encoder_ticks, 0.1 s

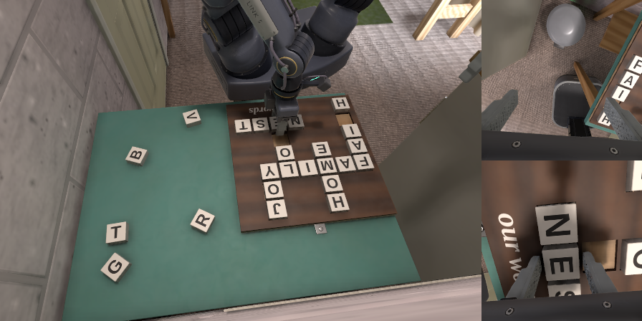R joints -7 20 7 129 -34 42 -33, 330 -160 30, 0 0 -100, 96 -27 0, 53. L joints -17 25 -7 73 -17 87 13, 501 201 244, 0 0 -100, 0 -100 0, 110. Torso joints 482. Base. Camera 697 -434 615, -44 20 -88, 38 92 1
1969,2271,2129,3516,1663,2525,1674,53,1854,2328,1973,2875,1855,3037,2190,110,482,0,0,2048

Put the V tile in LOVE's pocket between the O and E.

1969,2263,2133,3513,1670,2535,1668,53,1854,2328,1973,2875,1855,3037,2191,110,482,0,0,2048
